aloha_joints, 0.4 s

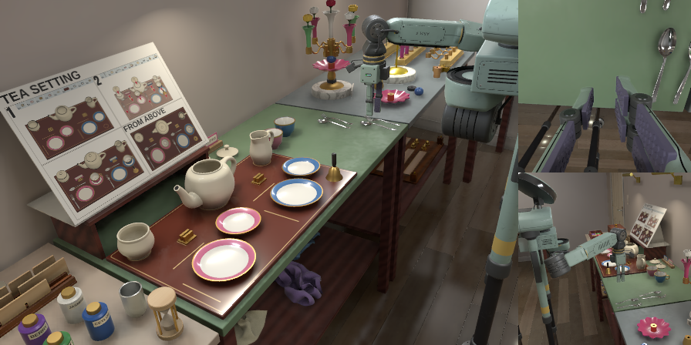R joints 98 103 -71 124 -68 98 30, 536 -203 107, 0 1 -100, -2 -100 -1, 24. Torso joints 545. Base. Camera 120 1090 643, 49 -72 -49, -85 -51 -9
[1.711, 1.789, -1.236, 2.159, -1.194, 1.712, 0.531, 0.20, 0.545, 0.000, 0.000, 0.000]

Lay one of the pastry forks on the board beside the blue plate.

[1.804, 1.784, -1.348, 1.991, -1.287, 1.680, 0.323, 0.20, 0.546, 0.000, 0.000, 0.000]
